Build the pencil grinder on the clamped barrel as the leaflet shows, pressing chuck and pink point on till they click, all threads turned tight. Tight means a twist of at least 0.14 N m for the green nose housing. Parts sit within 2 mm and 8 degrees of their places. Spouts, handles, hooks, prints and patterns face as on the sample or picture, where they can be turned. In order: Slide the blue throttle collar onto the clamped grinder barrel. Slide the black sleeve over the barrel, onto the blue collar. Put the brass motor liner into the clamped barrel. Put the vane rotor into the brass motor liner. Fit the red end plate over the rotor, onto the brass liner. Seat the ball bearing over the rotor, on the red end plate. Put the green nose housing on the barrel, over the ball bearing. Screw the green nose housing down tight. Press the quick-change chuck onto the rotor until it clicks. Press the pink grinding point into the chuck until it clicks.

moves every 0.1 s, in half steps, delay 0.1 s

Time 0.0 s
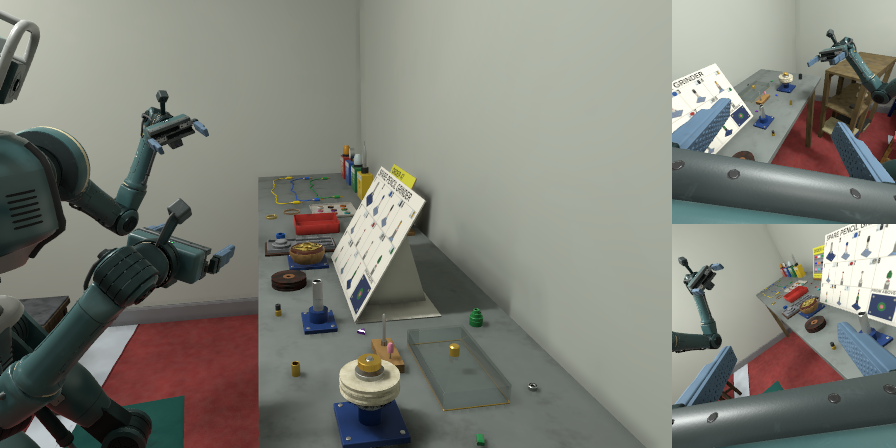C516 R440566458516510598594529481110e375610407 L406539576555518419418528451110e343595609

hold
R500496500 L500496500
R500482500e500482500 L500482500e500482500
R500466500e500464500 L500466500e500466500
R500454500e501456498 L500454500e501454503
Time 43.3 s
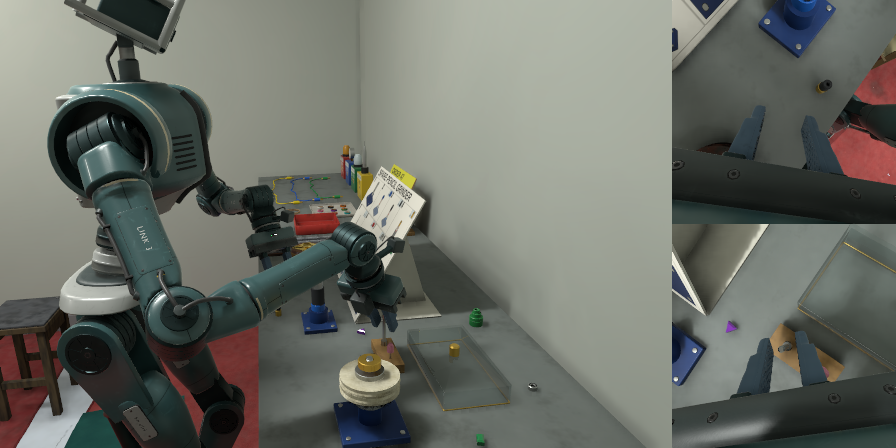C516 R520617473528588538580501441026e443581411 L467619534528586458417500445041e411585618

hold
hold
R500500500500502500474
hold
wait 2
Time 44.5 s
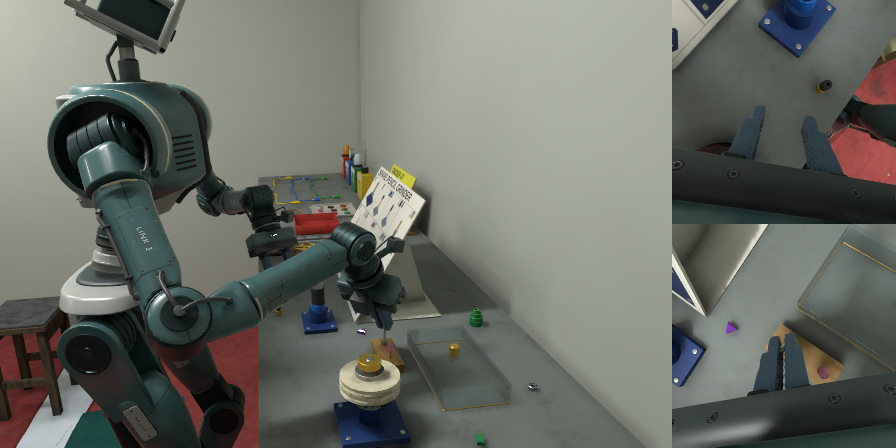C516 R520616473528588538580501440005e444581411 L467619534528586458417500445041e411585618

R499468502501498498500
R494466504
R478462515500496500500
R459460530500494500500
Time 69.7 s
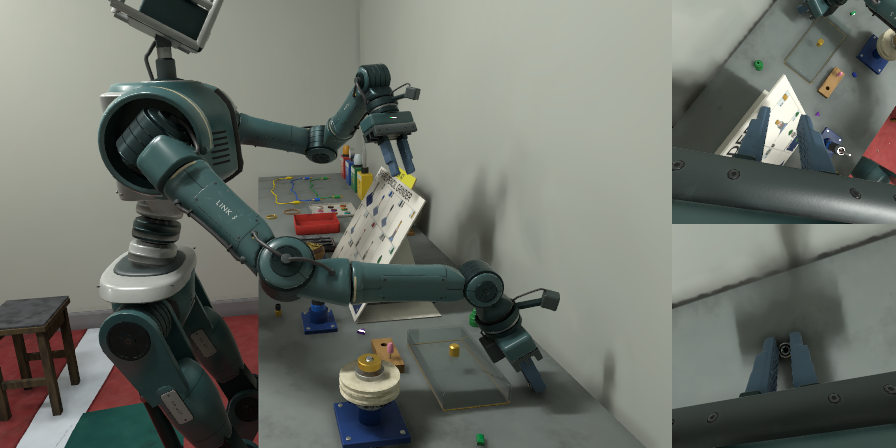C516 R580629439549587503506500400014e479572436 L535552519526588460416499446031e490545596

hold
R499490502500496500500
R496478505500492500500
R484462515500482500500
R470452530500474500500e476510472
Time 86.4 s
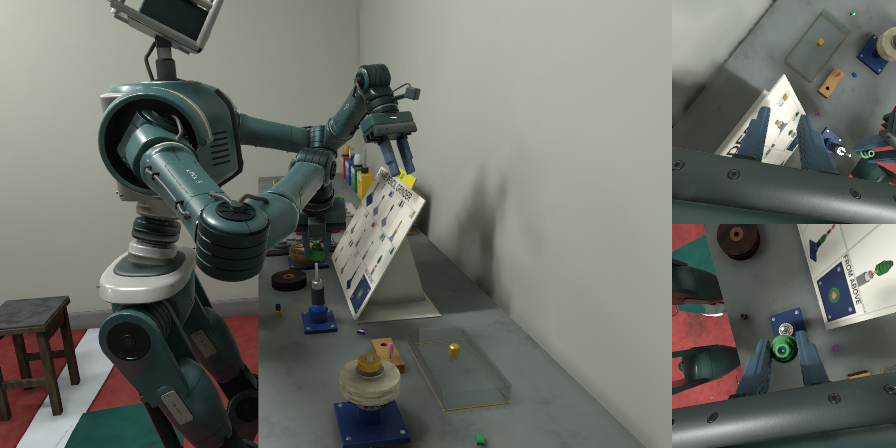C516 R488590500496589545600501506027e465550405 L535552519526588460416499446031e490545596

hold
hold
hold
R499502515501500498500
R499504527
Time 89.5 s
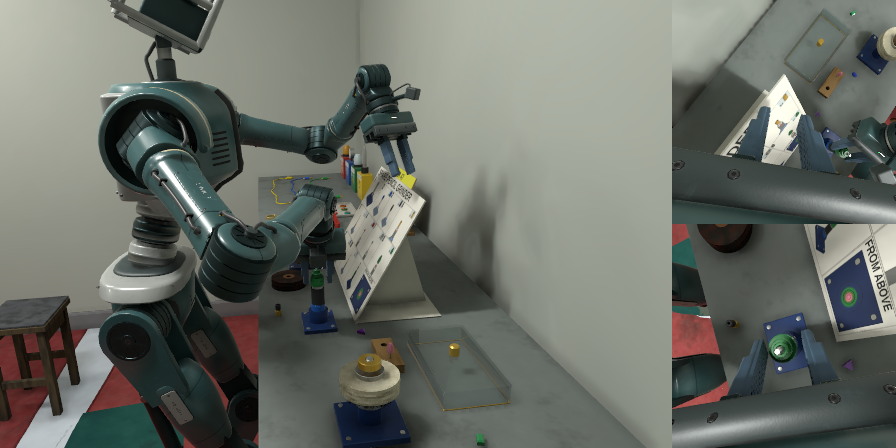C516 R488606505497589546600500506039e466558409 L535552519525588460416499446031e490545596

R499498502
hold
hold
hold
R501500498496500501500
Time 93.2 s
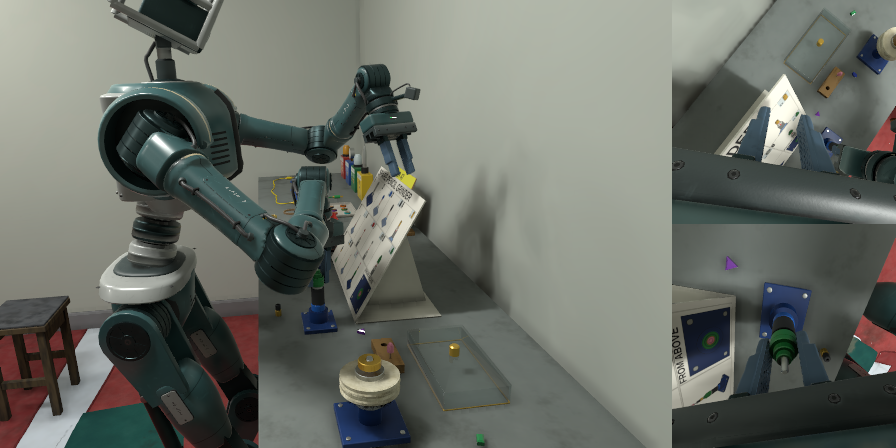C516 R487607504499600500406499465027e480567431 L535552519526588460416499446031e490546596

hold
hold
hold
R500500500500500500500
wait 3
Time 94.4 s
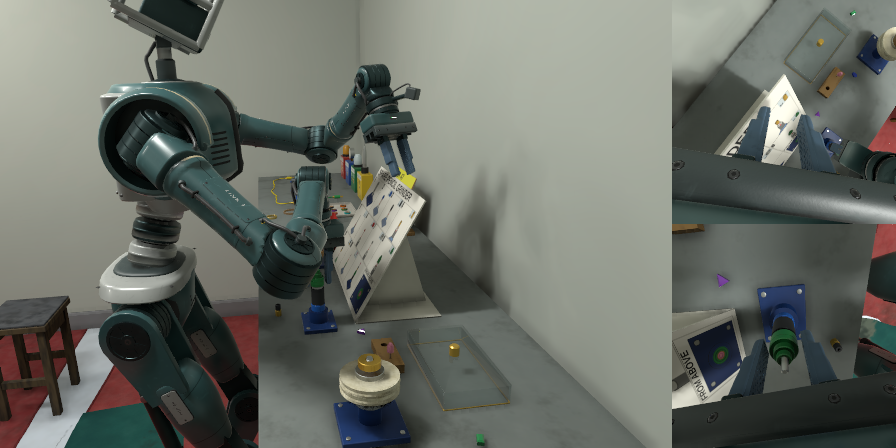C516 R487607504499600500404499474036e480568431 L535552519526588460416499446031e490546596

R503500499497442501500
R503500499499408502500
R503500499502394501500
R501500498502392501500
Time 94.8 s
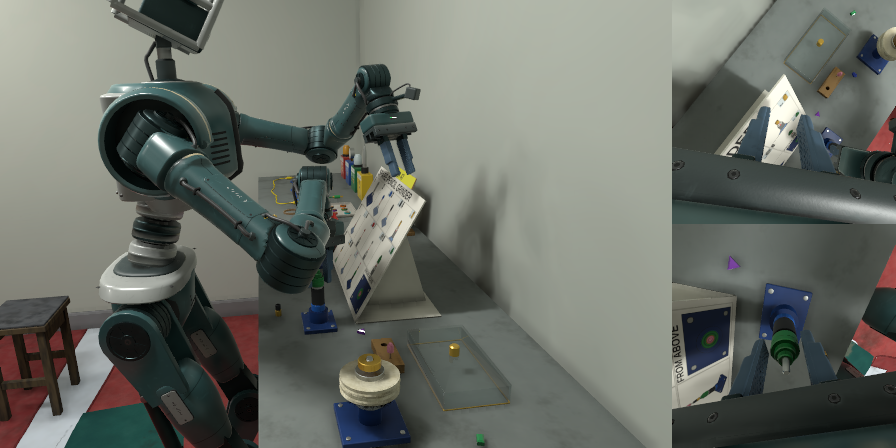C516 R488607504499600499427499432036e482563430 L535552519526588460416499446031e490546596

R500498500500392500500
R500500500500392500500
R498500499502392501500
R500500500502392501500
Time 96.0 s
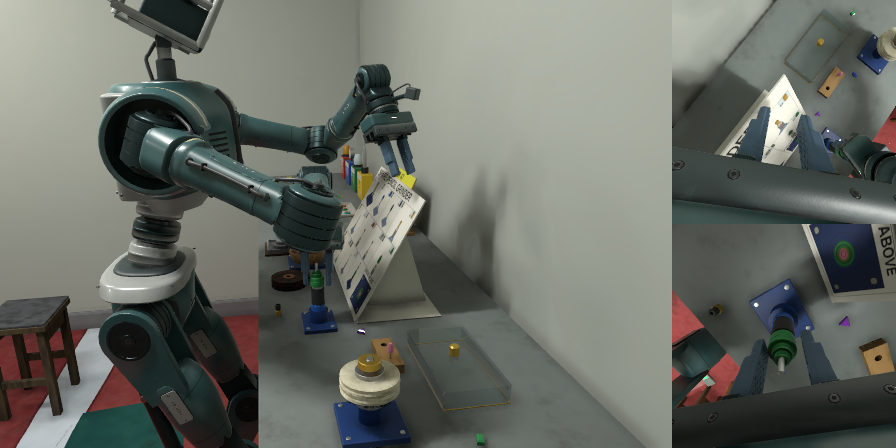C516 R488607504499600499600501505036e489548429 L535552519526588460416499446031e490545596

R500500500500392500500
R500498500501392503500
R500500500501392503500
R500500500502394501500
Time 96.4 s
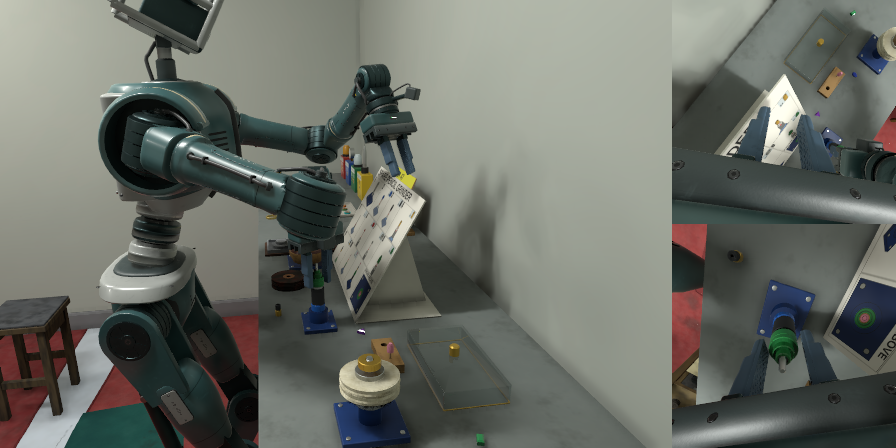C516 R488607504499600499565501576036e490544430 L535552519526588460416499446031e490545596

R500500500500390500500e509474503
R500500500500392500500
R500500500502392501500
R500500500502390501500
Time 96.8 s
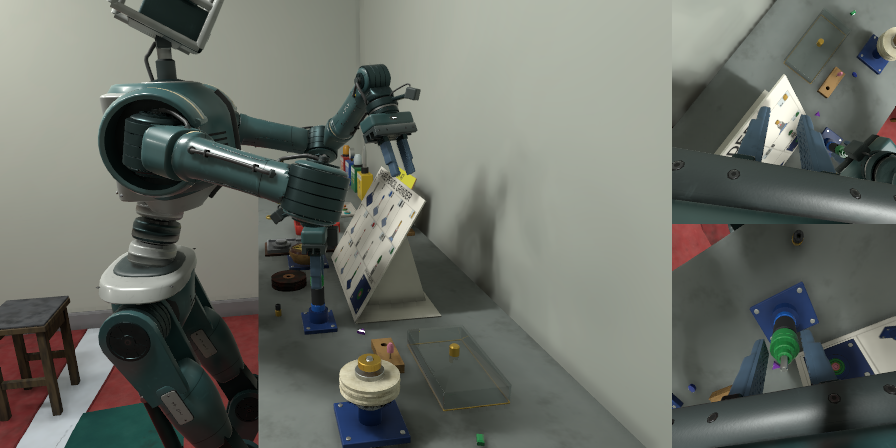C516 R488607504499600499489501599036e492539430 L535552519526588460416499446031e490546596

R500500500500392500500
R500500500500392500500
R500500500501392503500
R500500500502410501500
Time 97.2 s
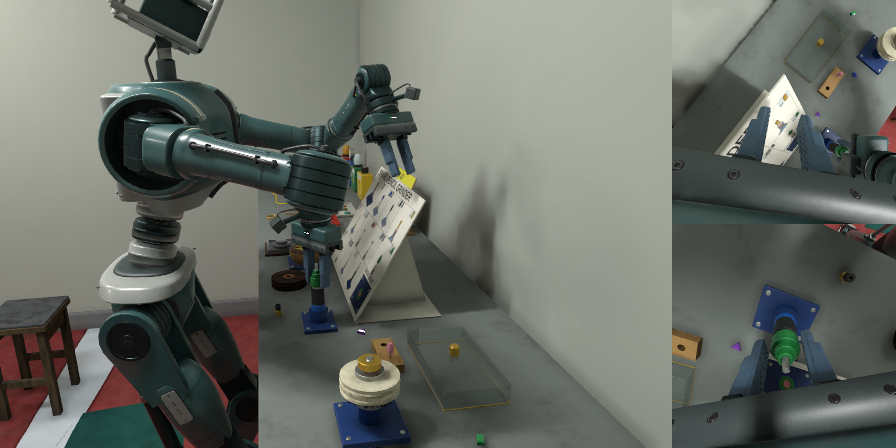C516 R488607504499600499420500560036e492536431 L535552519526588460416499446031e490546596

R500498500500450500500
hold
hold
R500502500500500500464
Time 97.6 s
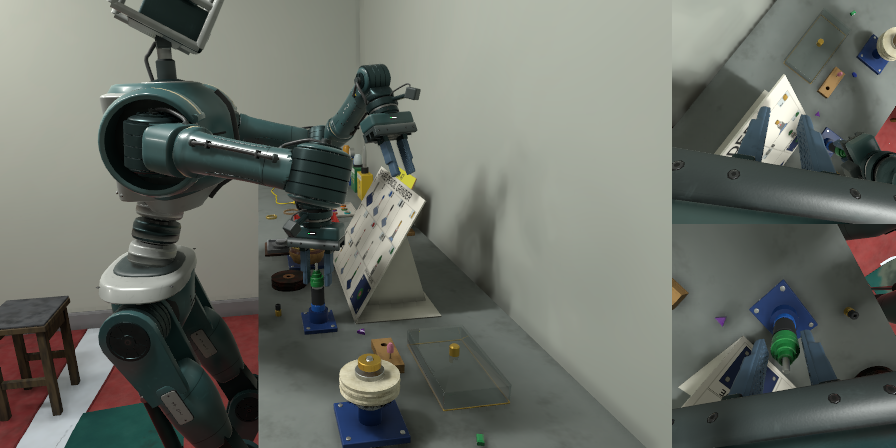C516 R488607504499600499405499532036e493535431 L535552519526588460416499446031e490546596

R500500500500508500500
R500500500500546500500
R503500499499586497500e497510497
R503500499498604499500
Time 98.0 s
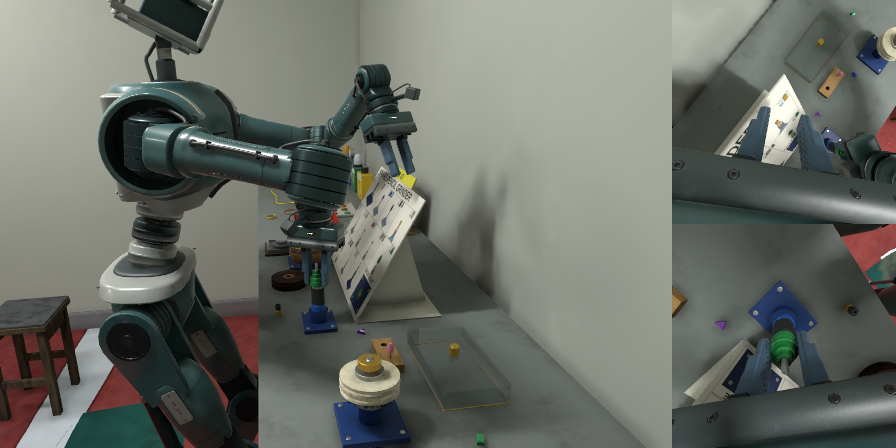C516 R487607504499600499415499552027e492536431 L535552519526588460416499446031e490545596

R504500499498606499500
R504500499499606497500
R504500499499608497500
R505500498498608499500
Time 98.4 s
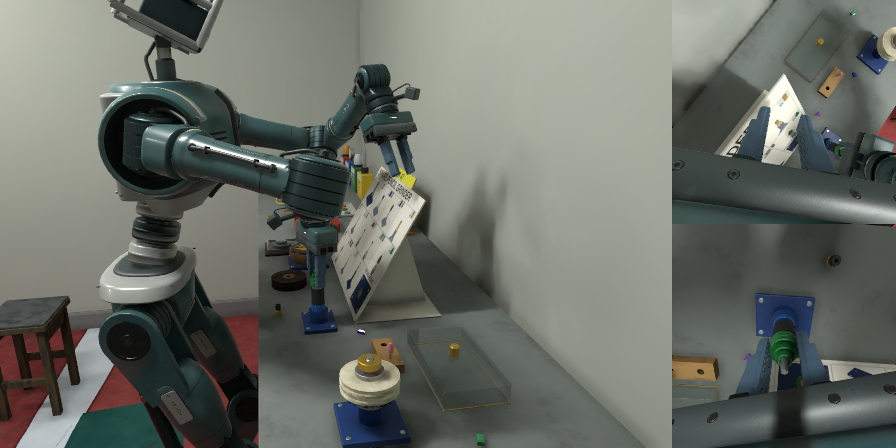C516 R487607504499600500477500597027e491540430 L535552519526588460416499446031e490545596

R505500498498608499500e496512499
R505500498496608499500
R505500498496606499500
R503500497496606499500
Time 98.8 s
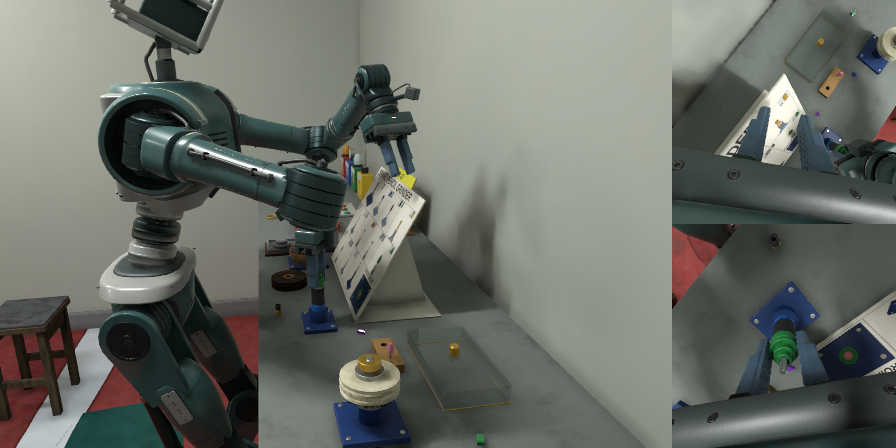C516 R487607504499600500553501585027e490544429 L535552519526588460416499446031e490546596

R503500497496608499500
R503500497496608499500
R503500497498608499500
R503500497498606499500
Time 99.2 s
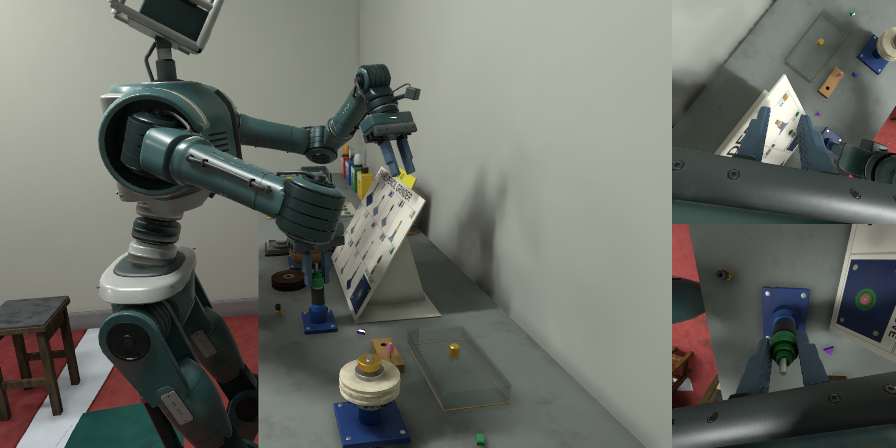C516 R488607505499600500598501521027e489549429 L535552519526588459416499446031e491546596

R503500497497608501500
R503500497497608501500
R501500496498608499500
R501500496498608499500e492516499
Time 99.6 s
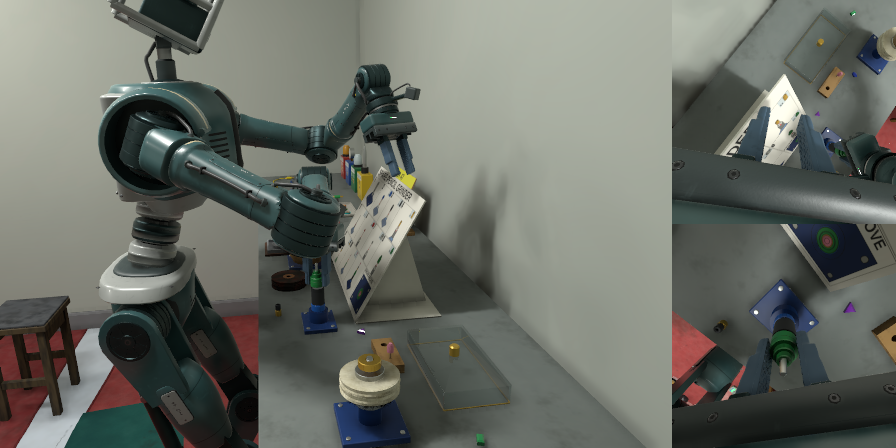C516 R488607504499600500583501444027e487554429 L535552519526588459416499446031e491546596

R501500496497606501500
R501500496497606501500
R501500496498608499500
R501500498498606499500
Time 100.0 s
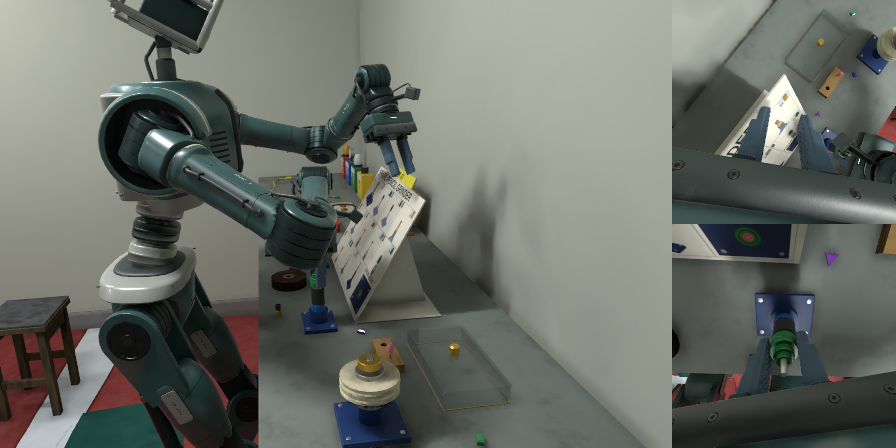C516 R488607504499600500519500402027e484558429 L535552519526588460416499446031e490545596

R501500498498608499500
R501500498497608501500
R501500498497606501500
R503500499496606501500
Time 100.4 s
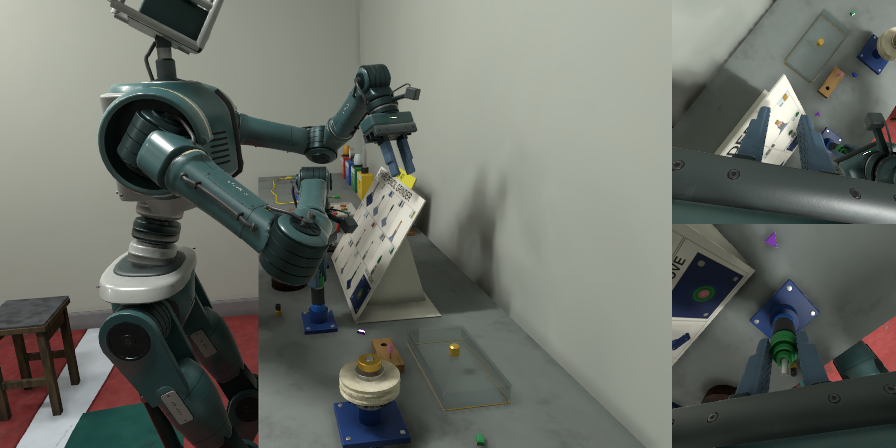C516 R488607504499600500442500418027e481564430 L535552519526588460416499446031e490545596

R503500499497598501500e493518508
R503500499498562499500
hold
hold
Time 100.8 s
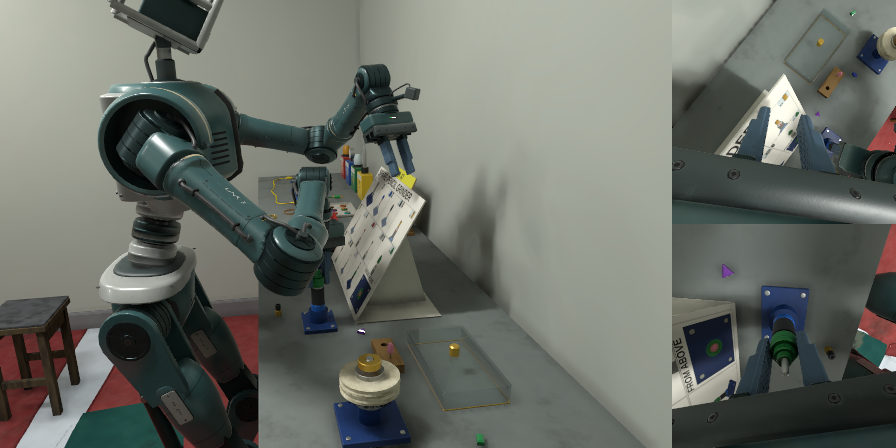C516 R488607504499600500407499462027e480567431 L535552519526588460416499446031e490546596

R502500501500500500500
hold
R502500501500500500510
R503500499500500500509
hold
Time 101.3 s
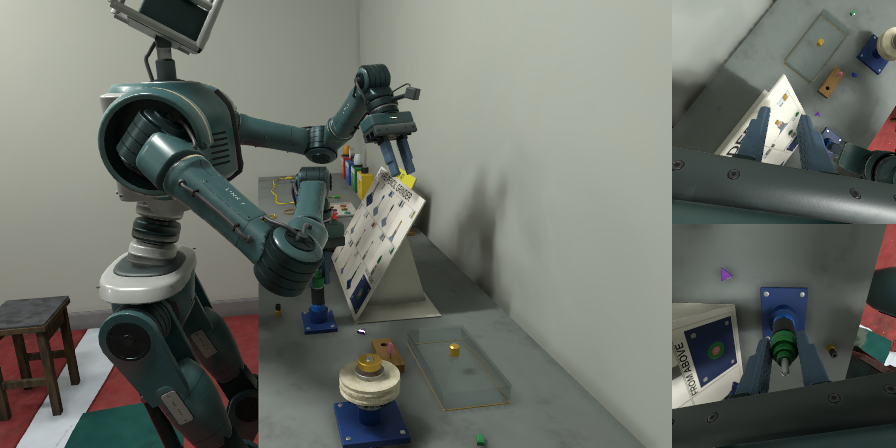C516 R488607504499600500407499463036e480567431 L535552519526588460416499446031e490546596

hold
R499500502500492500500
R499500502500454500500
R500500500500414500500
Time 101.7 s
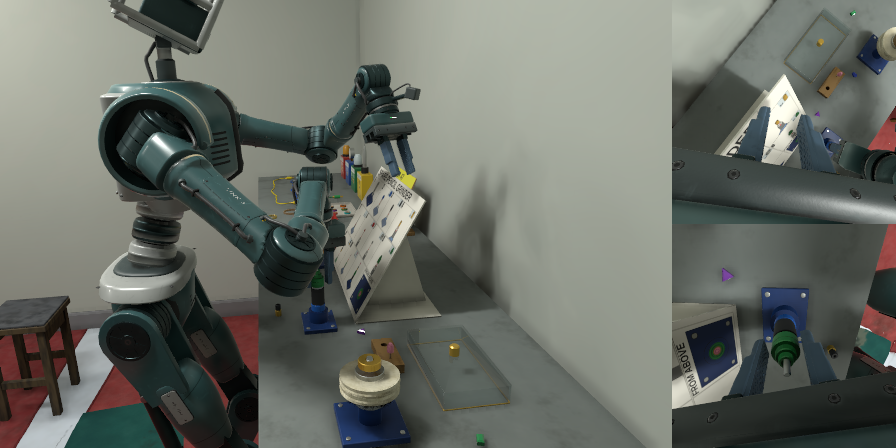C516 R488607504499600500409499458036e481566431 L535552519526588460416499446031e490546596

R501500498500396500500
R500500500500396500500
R500500500502394501500
R500500500502394501500
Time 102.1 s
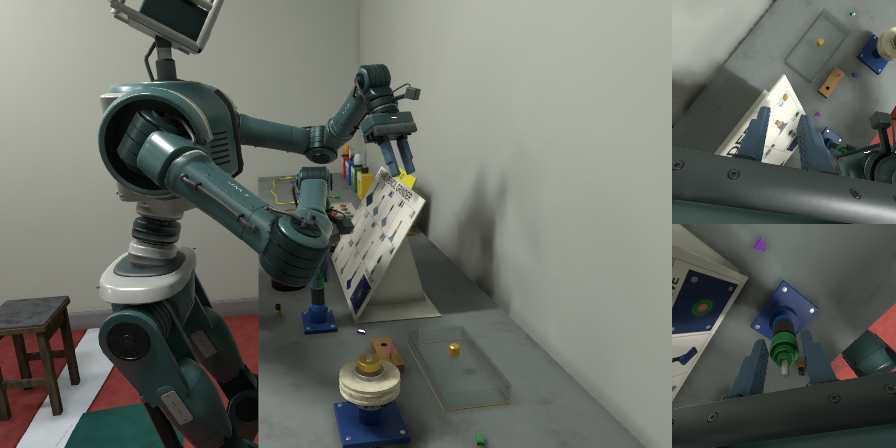C516 R488607504500600499464499407036e484560430 L535552519526588460416499446031e490546596

R498500499500394500500
R500500500500392500500
R500500500502392501500
R500500500501394503500
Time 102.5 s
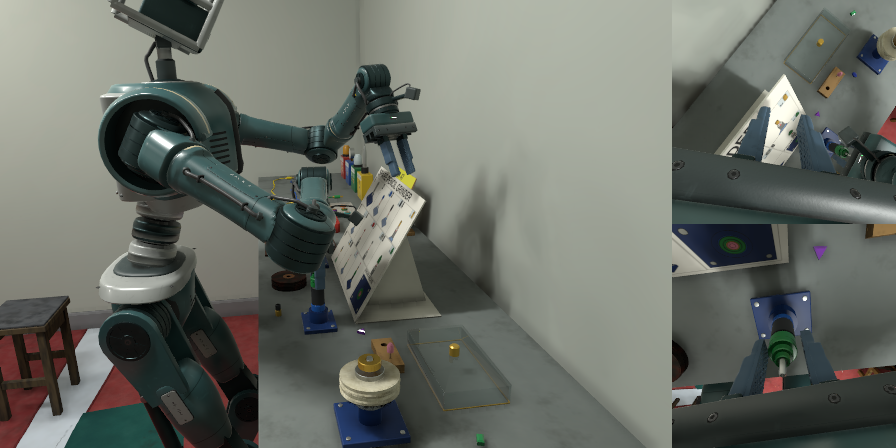C516 R488607504500600499542500409036e486555429 L535552519526588460416499446031e490546596

R500500500500394500500e513472500
R500500500500396500500
R500500500502394501500
R500500500502394501500
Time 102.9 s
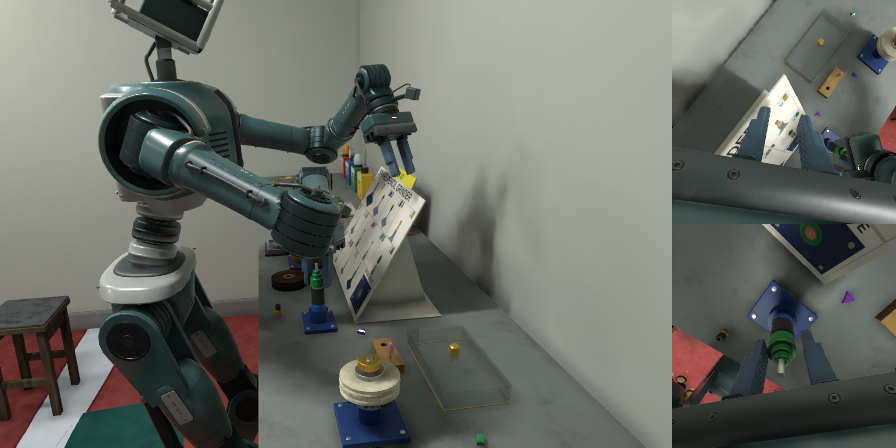C516 R488607504499600499594500466036e488550429 L535552519526588460416499446031e490546596

R500500500500394500500
R500498500500394500500
R500500500501394503500
R500500500501394503500
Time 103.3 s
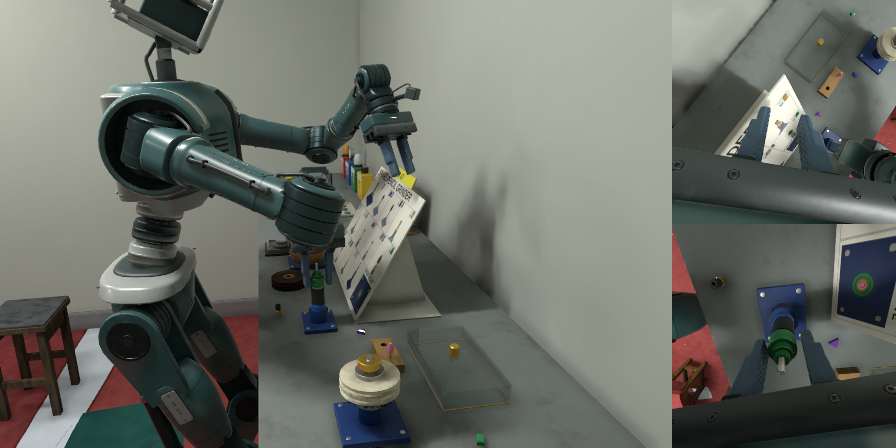C516 R488607504500600499590501544036e489546429 L535552519526588460416499446031e490546596

R500500500502392501500
R500500500502394501500e508474503
R500500500500394500500
R500500500500394500500
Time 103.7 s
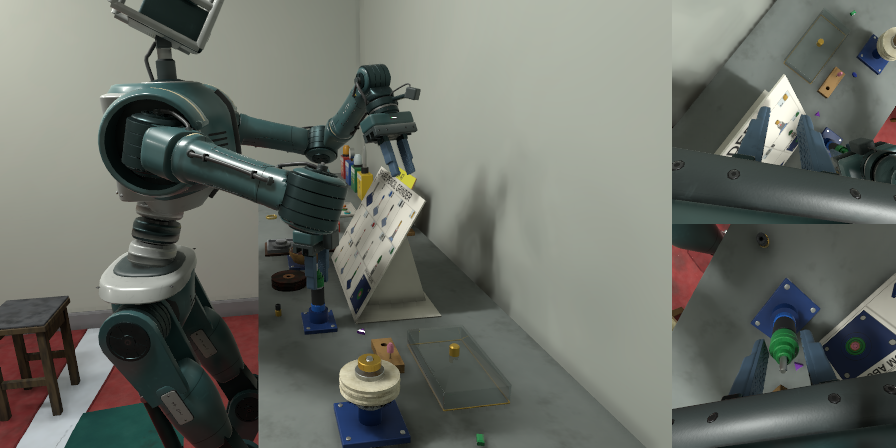C516 R488607504499600499531501595036e491541430 L535552519526588460416499446031e490545596

R500500500502394501500
R500500500502394501500
R498500499500394500500
R500500500500394500500
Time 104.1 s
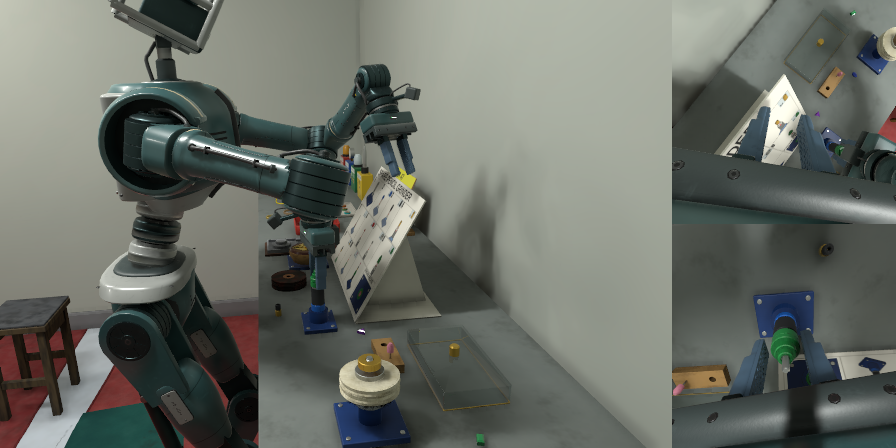C516 R488607504499600500454500589036e492538431 L535552519526588460416499446031e490545596

R500500500502394501500
R500500500502400501500
R500498500500438500500
hold
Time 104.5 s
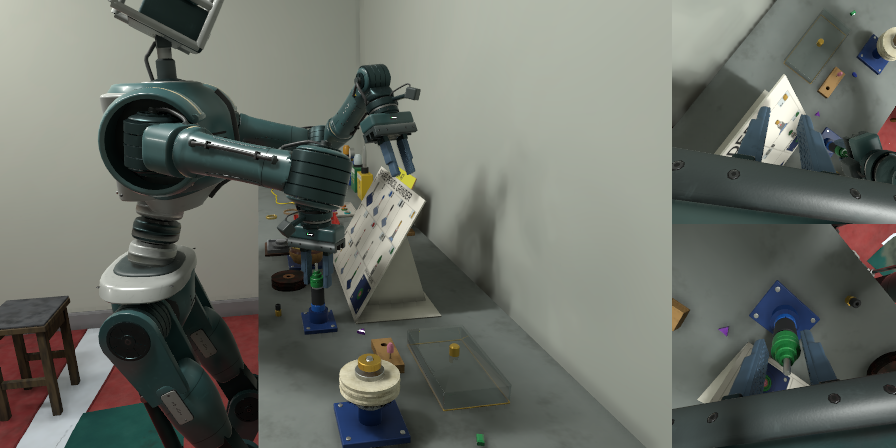C516 R488607504499600500406499534036e493535431 L535552519526588460416499446031e490545596

hold
R500500500500500500500
hold
R500500500500500500464
hold
R500500500500508500500
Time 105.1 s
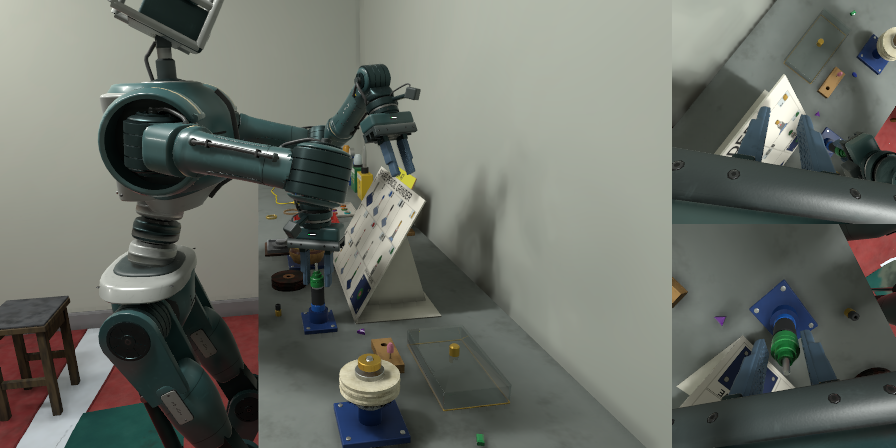C516 R488607504499600499405499530030e493535431 L535552519526588460416499446031e490545596

R503500499498546499500
R503500499498586499500e499506497
R503500499498604499500
R503500499498608499500
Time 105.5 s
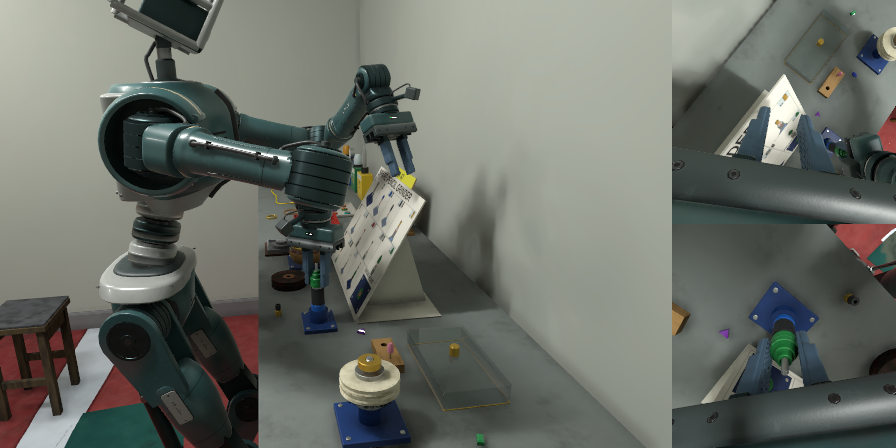C516 R487607504499600499426499567027e492536431 L535552519526588460416499446031e490546596

R504500499498606499500
R504500499498606499500
R505500498498608499500
R505500498496608499500
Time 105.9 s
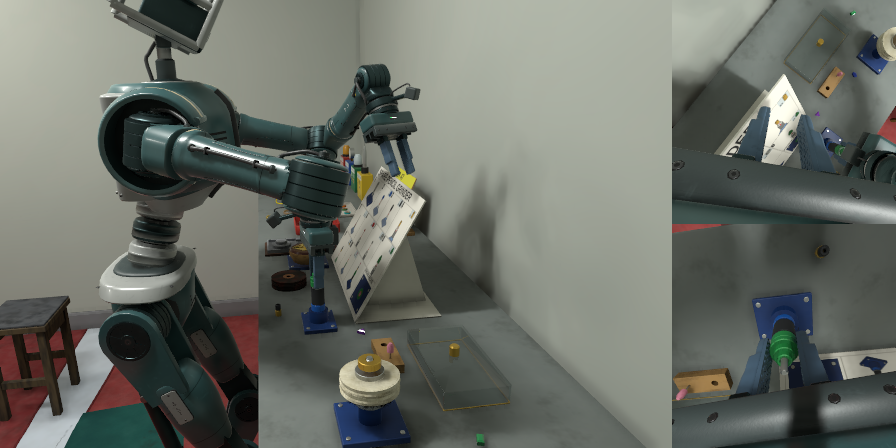C516 R487607504498600500495500600027e491541430 L535552519526588460416499446031e490545596

R505502498496608499500
R505502498496608499500
R503502497496608499500
R503502497496608499500
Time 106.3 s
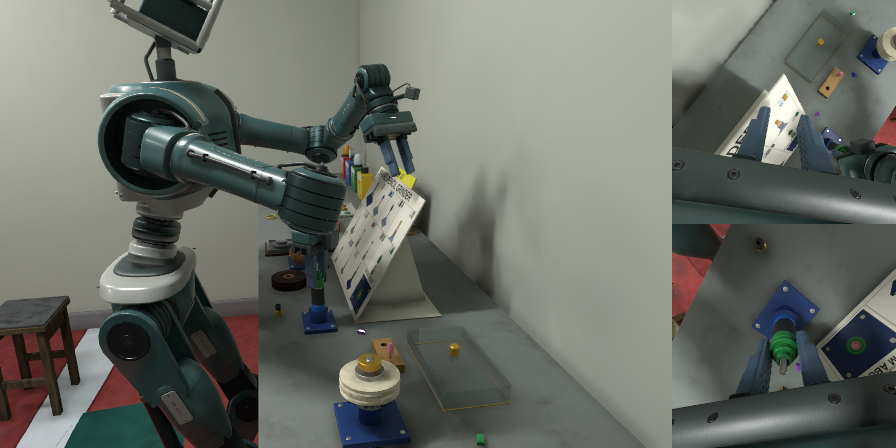C516 R487607504499600500568501573027e490545429 L535552519526588460416499446031e490545596

R503502497496608499500
R503502497498608499500e496514501
R503502497498608499500
R503502497497608501500
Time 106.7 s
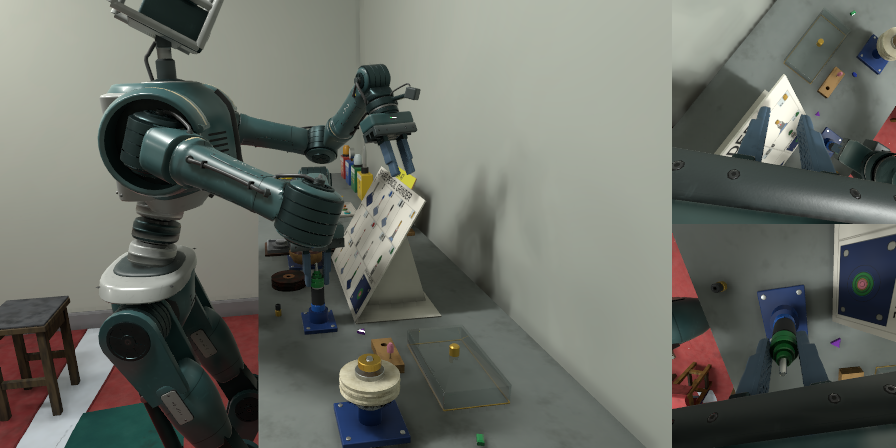C516 R488607504499600500600501502027e488549429 L535552519526588460416499446031e491546596

R503502497497608501500
R501502496498608499500
R501502496498606499500
R501502496497608501500
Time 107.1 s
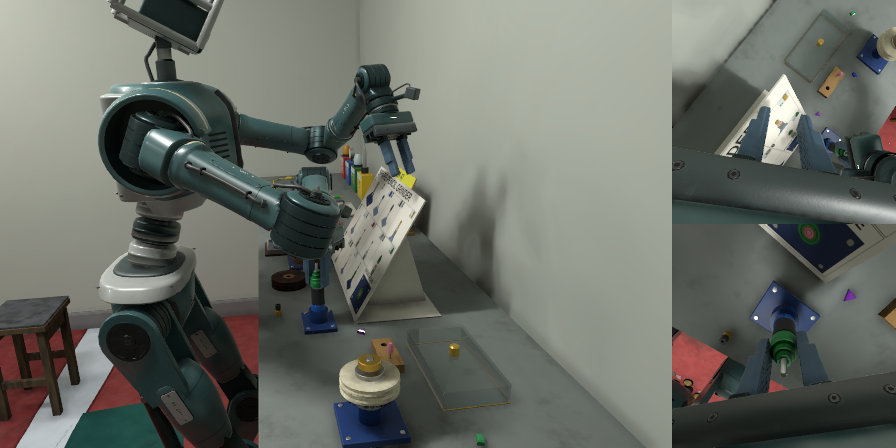C516 R488607504499600500571501430027e486554429 L535552519526588459416499446031e491546596

R501502496497608501500
R501502496497608501500
R501502498497608501500
R501502498496606499500
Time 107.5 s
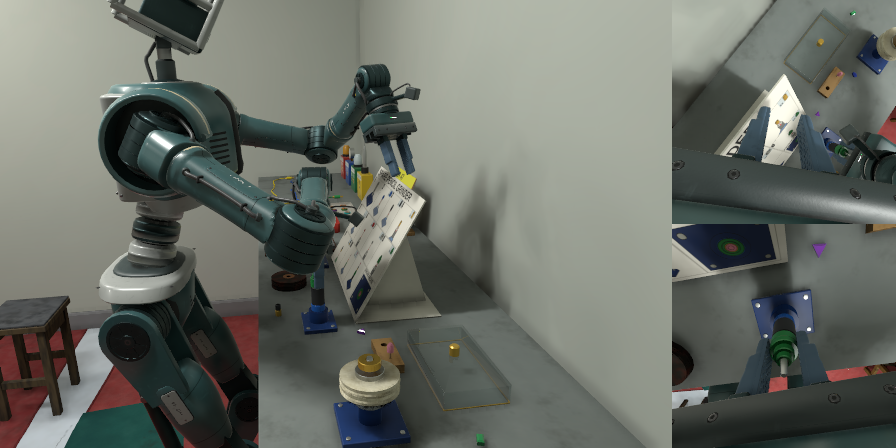C516 R488607504499600500499500400027e484559429 L535552519526588459416499446031e491546596

R501502498496608499500
R501502498497608501500e490520505
R503502499497606501500
R503502499497598501500
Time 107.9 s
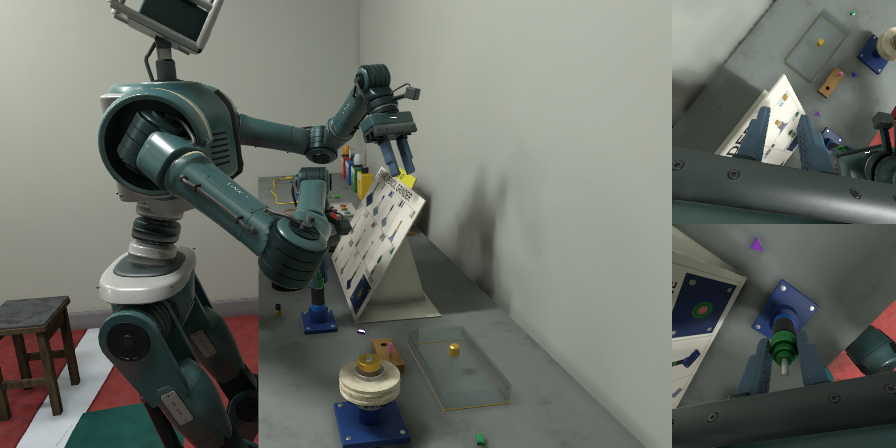C516 R488607504499600500428500431027e481564430 L535552519526588459416499446031e490545596

R503502499498562499500
R503502499498522499500
hold
hold
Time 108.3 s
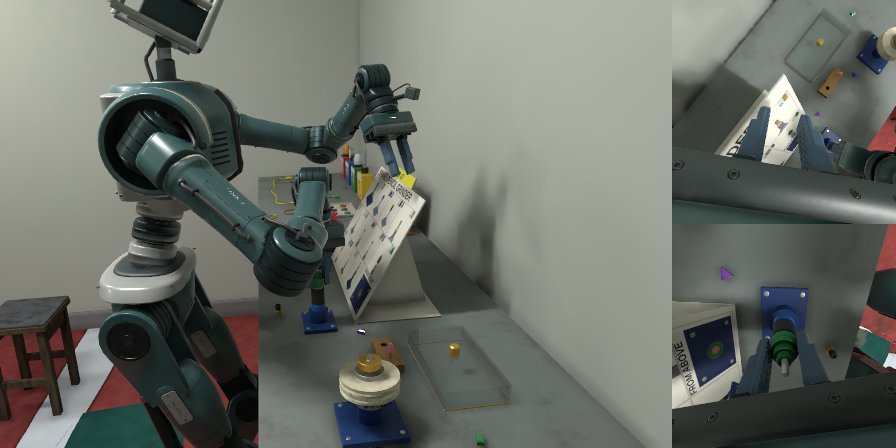C516 R488607504499600500407499463027e480567431 L535552519526588460416499446031e490546596

R500500500500500500500
hold
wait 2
R500500500500500500510
R500500500500500500509
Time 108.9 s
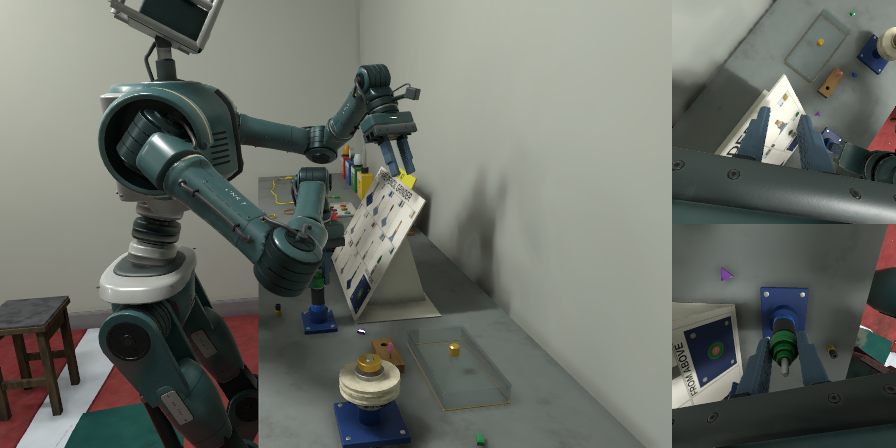C516 R488607504499600500407499463028e480567431 L535552519526588460416499446031e490546596

hold
hold
R500500500500496500500
R502500501499464502500
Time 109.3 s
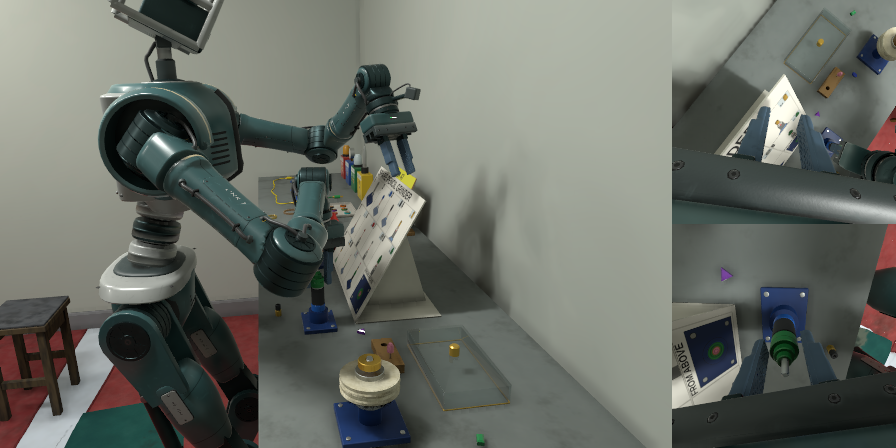C516 R488607504500600500408499462036e480567431 L535552519526588460416499446031e490546596

R502502501499422502500
R502502501500400500500
R501500498502394501500
R498498499502396501500
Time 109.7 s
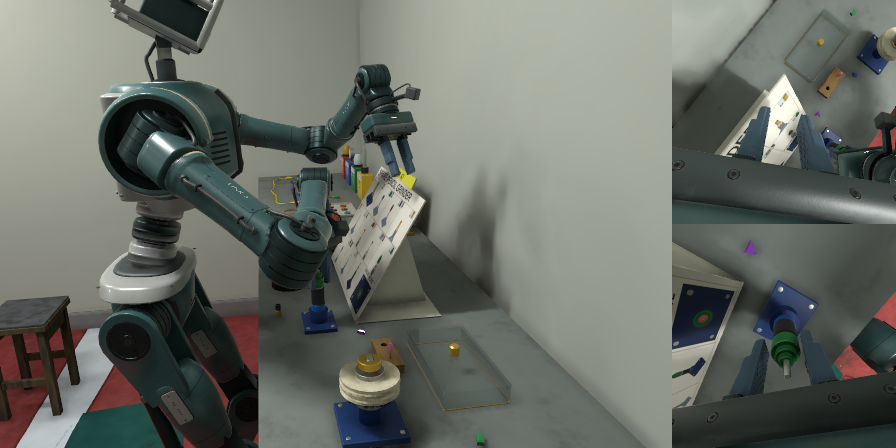C516 R488608504499600499451499413036e483562430 L535552519526588460416499446031e490546596

R500500500502394501500
R500500500500394500500
R500500500500396500500
R500500500502394501500
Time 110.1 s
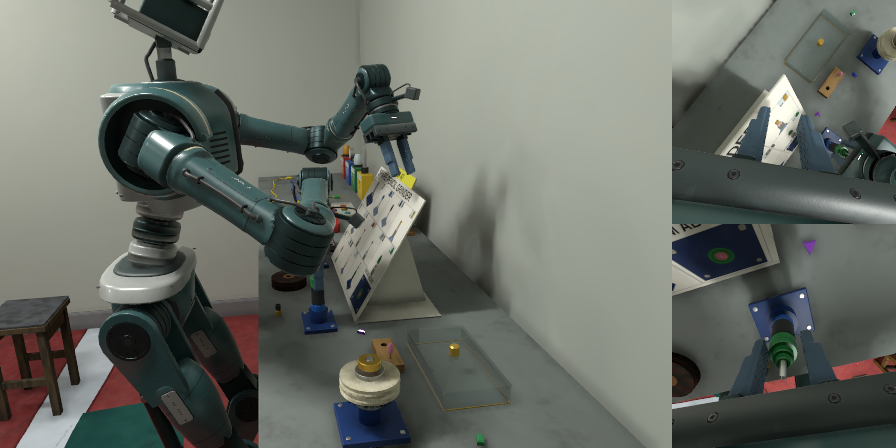C516 R488608504499600499528499404036e485557430 L535552519526588460416499446031e490546596

R500500500502396501500e511472498
R500500500502396501500
R500500500502394501500
R500500500502394501500
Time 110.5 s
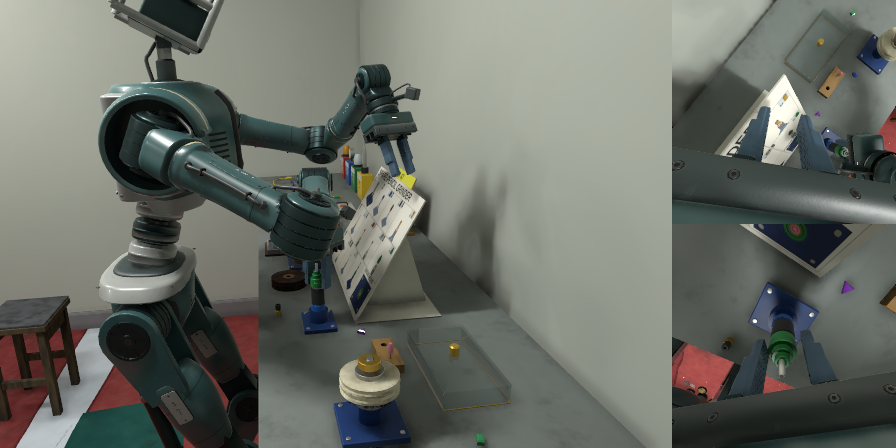C516 R488608504499600500588501453036e487552429 L535552519526588460416499446031e490546596

R500500500500396500500
R500498500500396500500
R500500500500394500500
R500500500502396501500
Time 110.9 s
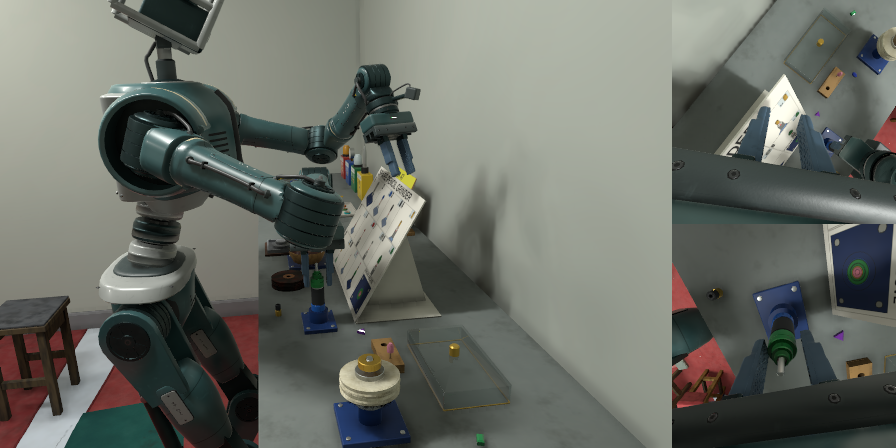C516 R488608504500600499596501529036e489547429 L535552519526588460416499446031e491546596

R500500500501396503500
R500500500499396502500e509476503
R500500500500394500500
R500500500502394501500
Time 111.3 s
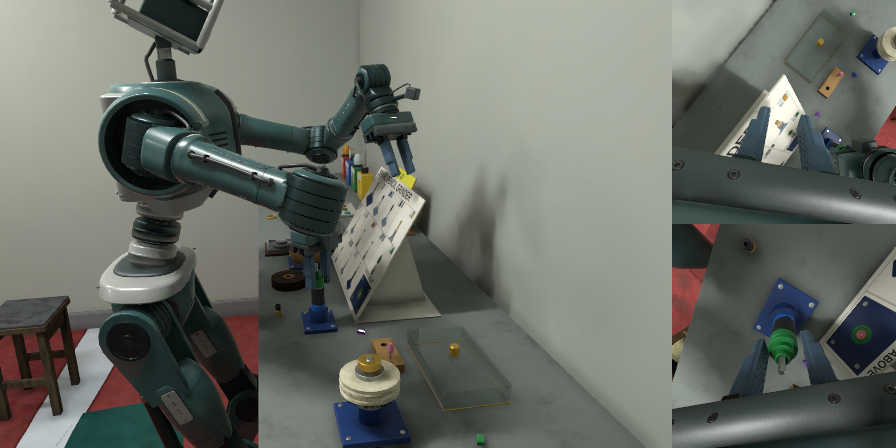C516 R488608504499600499547501588036e491543430 L535552519526588460416499446031e491546596

R500500500502396501500
R500500500502394501500
R498500499500394500500
R500498500500394500500
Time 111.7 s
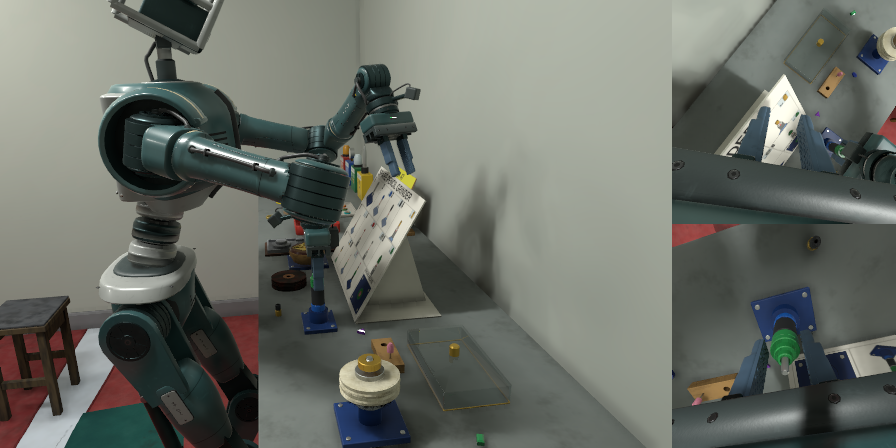C516 R488608504499600499470500595036e492539430 L535552519526588460416499446031e490546596

R500500500502394501500e505478504
R502500501502396501500
R500500500500398500500
R500500500500428500500
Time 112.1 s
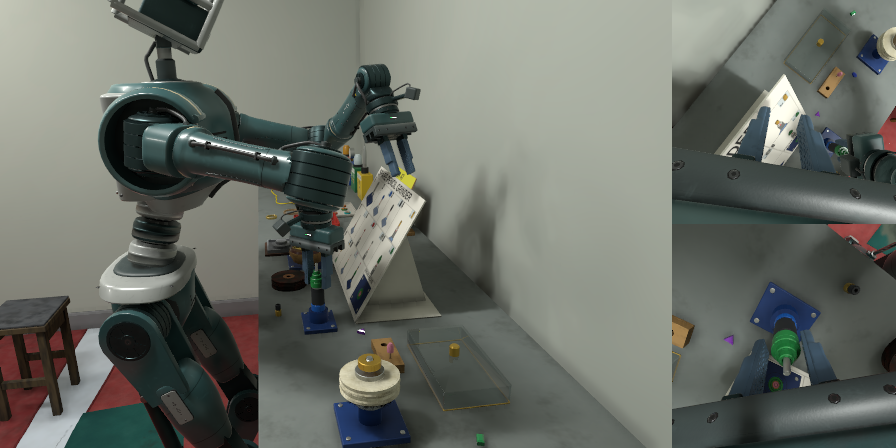C516 R488607504499600500412500547036e493535431 L535552519526588460416499446031e490545596

hold
R500500500500496500500
hold
R500500500500500500464
hold
